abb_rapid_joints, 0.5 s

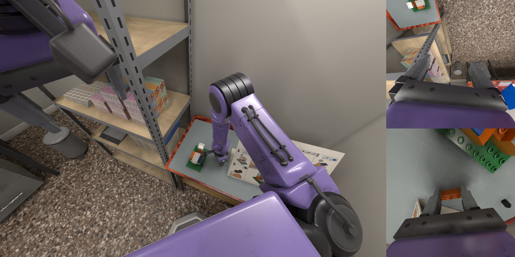R joints 115 -9 -7 113 45 -4 54, 389 -290 21, 0 -14 -99, 100 -2 0, 46. L joints 161 27 78 98 87 135 -135, 328 79 621, 26 14 -96, -45 89 1, 94. Torso joints 826. Base. Camera 122 -26 756, 59 -21 -78, -34 -94 0
T_ROB_R: MoveAbsJ [114.8,-9.1,-7.4,112.9,44.6,-4.3,53.7], vmax, fine, tool0;
T_ROB_R: g_MoveTo 46.5;
T_ROB_L: MoveAbsJ [160.6,26.6,78.4,97.6,87.3,134.8,-135.4], vmax, fine, tool0;
T_ROB_L: g_MoveTo 94.0;
Set_torso [826.1];
Set_base [0.0,0.0,0.0];

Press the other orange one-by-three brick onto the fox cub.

T_ROB_R: MoveAbsJ [123.8,-6.6,-4.8,120.2,30.6,-0.8,38.3], vmax, fine, tool0;
T_ROB_R: g_MoveTo 36.5;
Set_base [-0.1,0.0,0.0];
